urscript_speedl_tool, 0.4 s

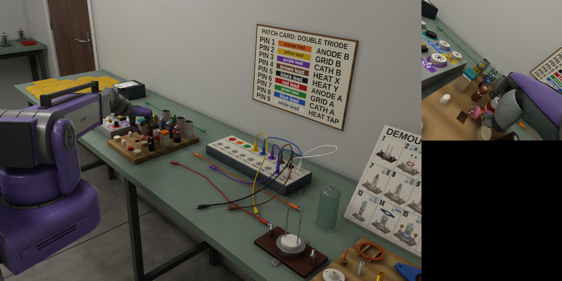R -263 625 1416, 17 97 17, 68 -24 69, 18, tips 15 22 122, 15 73 123, 6 37 87, -8 31 79, -18 32 70. Base. Camera 708, 0 43 90, 100 -1 0

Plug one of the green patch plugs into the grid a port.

speedl(in_tool([0.001, -0.014, 0.055, 0.00, 0.00, 0.00]), a=5)
rq_move(206)
set_thumb([0.000, 0.000, 0.000])
set_index([0.000, 0.000, 0.000])
set_middle([0.000, 0.000, 0.000])
set_ring([0.000, 0.000, 0.000])
set_little([0.000, 0.000, 0.000])
set_base([0.000, 0.000, 0.000])
